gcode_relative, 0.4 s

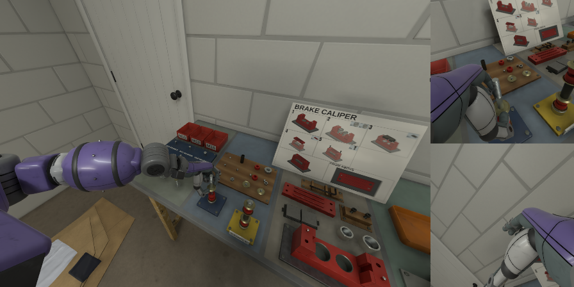R 459 -226 468, 37 92 -9, 91 -35 21, 96, tips 15 -12 123, 21 106 124, 4 106 125, -13 107 122. L 410 132 89, -13 -43 -89, -94 33 -2, 15, tips 17 -26 107, 17 -66 108, 6 -44 65, -10 -42 58. Base. Camera 141 28 523, 74 26 -63, 33 -94 0

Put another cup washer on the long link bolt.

T2 G91 G1 X0.1 Y-0.2 Z-27.9 A0.0 B0.0 C0.0 S12.6
T2 M100 (thumb) 0.0 0.9 0.6
T2 M100 (index) -0.8 -4.3 2.6
T2 M100 (middle) 0.0 0.0 0.9
